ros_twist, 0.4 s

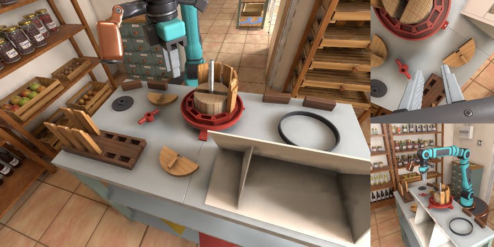R 762 -137 267, 0 1 -100, 93 37 1, 28. Camera 1179 -124 508, -68 0 -74, 11 99 -10

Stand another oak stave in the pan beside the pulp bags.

twist: {linear: {x: 0.037, y: -0.243, z: -0.058}, angular: {x: 0.00, y: 0.01, z: -0.63}}
gripper: {position: 0.028}
